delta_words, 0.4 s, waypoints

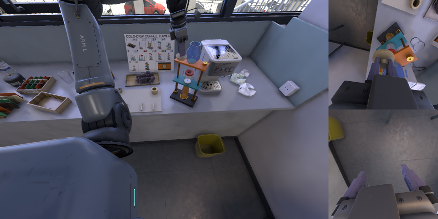R 406 770 -265, 0 100 0, 16 0 -99, 94. L 93 300 583, 23 97 3, -15 0 99, 21. Base. Head 81 55. Camera 1717, 0 82 57, 100 0 0

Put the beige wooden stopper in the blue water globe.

R right 0 tipaway 0 L right 53 up 79 away 26 tipaway 0 close 12 B500500500 E500500
